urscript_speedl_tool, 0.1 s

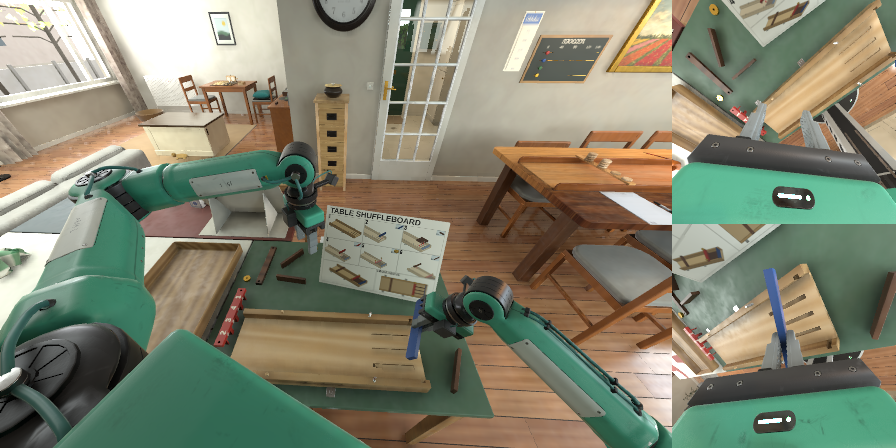R 218 585 276, -37 91 18, 83 41 -37, 9. L -75 402 405, -1 100 -1, 57 0 -82, 52. Base. Head 26 40. Camera 740, 0 65 76, 100 0 0

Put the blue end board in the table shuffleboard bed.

speedl(in_tool([-0.027, 0.074, 0.094, -0.97, -0.18, -0.67]), a=5) # right
rq_move(255) # right
speedl(in_tool([0.000, 0.000, 0.000, 0.00, 0.00, 0.00]), a=5) # left
rq_move(136) # left
set_base([0.000, 0.000, 0.00])
set_head([0.00, 0.00])
